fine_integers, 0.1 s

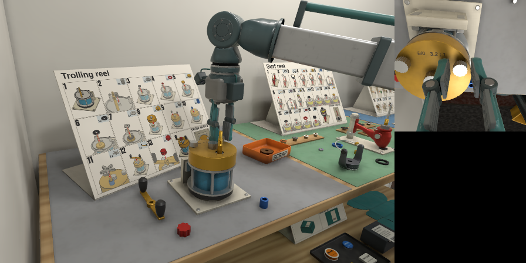R 501 -580 132, 0 0 -100, -99 -11 0, 27. Base. Camera 846 -104 336, -48 -82 -32, -87 50 3
50113,-58050,13202,23384,-20980,-5,2657,0,0,0

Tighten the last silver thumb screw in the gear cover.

50107,-58058,13203,25922,-17748,-5,2660,-1,1,0
